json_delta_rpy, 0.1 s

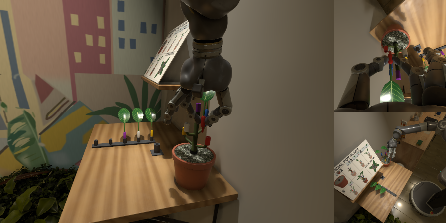R 739 271 236, 13 36 -92, -92 38 1, 5, tips 0 -15 174, 30 95 176, 0 13 178, -30 95 176. Camera 639 -162 368, 0 96 -26, 100 1 5

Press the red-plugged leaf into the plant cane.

{"arm": {"position": {"x": 6.3, "y": 4.2, "z": -2.9}, "rotation": {"roll": 0.1, "pitch": 0.3, "yaw": -0.1}, "grip": 0.00}}
